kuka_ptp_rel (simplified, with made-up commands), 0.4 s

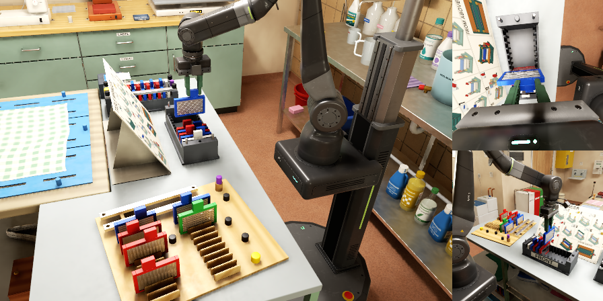R joints 23 25 88 0 67 66, 447 -239 1049, 0 0 -100, -100 -2 0, 29. Torso joints 467. Base. Camera 730 931 1630, -27 -78 -57, -95 31 3

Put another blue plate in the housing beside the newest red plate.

PTP_REL {A1 0.04, A2 3.79, A3 3.77, A4 0.00, A5 -7.56, A6 -0.03}
GRIP(0.0)
